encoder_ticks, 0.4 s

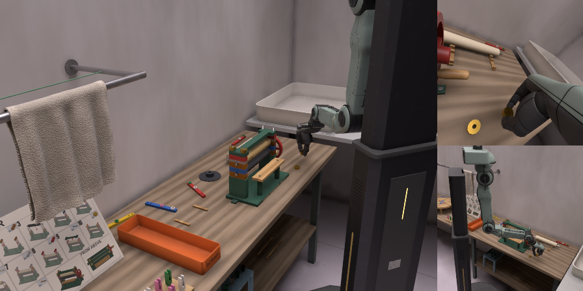R joints 12 -2 83 6 -45 -10, 554 -64 67, -1 0 -100, 100 -9 -1, 9, tips 19 37 148, 21 76 150, 8 54 76, -14 52 67. Torso joints 827. Base. Camera -1038 856 866, 88 -27 -39, -31 -95 -3
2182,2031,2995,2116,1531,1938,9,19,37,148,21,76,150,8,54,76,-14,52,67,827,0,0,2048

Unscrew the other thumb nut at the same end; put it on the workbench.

2181,2057,2869,2120,1634,1929,0,21,51,144,24,61,145,8,54,76,-14,52,67,827,0,0,2048
